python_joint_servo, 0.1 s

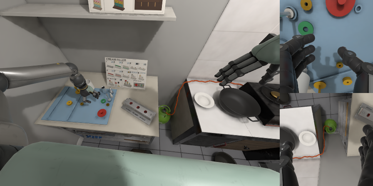R joints 170 46 -146 116 -84 46 46, 409 -342 1361, 0 0 -100, 0 100 0, 126, tips 0 -75 145, 23 74 147, 0 74 147, -23 74 147. L joints 92 59 -120 85 -61 5 89, 514 447 948, -1 -2 -100, -89 45 0, 43, tips 0 31 145, 23 -30 146, 0 -29 146, -23 -29 146. Torso joints 887. Base. Camera 128 9 1605, 60 6 -80, 10 -99 0
right.servo_j([2.966, 0.807, -2.549, 2.024, -1.465, 0.807, 0.804])
right.gripper.move(0.126)
right.move_thumb(0.000, -0.075, 0.145)
right.move_index(0.023, 0.074, 0.147)
right.move_middle(0.000, 0.074, 0.147)
right.move_ring(-0.023, 0.074, 0.147)
left.servo_j([1.604, 1.031, -2.103, 1.479, -1.066, 0.080, 1.559])
left.gripper.move(0.043)
left.move_thumb(0.000, 0.031, 0.145)
left.move_index(0.023, -0.030, 0.146)
left.move_middle(0.000, -0.029, 0.146)
left.move_ring(-0.023, -0.029, 0.146)
torso.move(0.887)
base.move(0.000, 0.000, 0.000)

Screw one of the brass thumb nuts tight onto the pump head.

right.servo_j([2.966, 0.806, -2.549, 2.023, -1.466, 0.808, 0.803])
left.servo_j([1.619, 1.066, -2.136, 1.373, -1.055, 0.129, 1.430])
left.move_thumb(0.000, 0.032, 0.145)
left.move_middle(0.000, -0.030, 0.146)
torso.move(0.886)
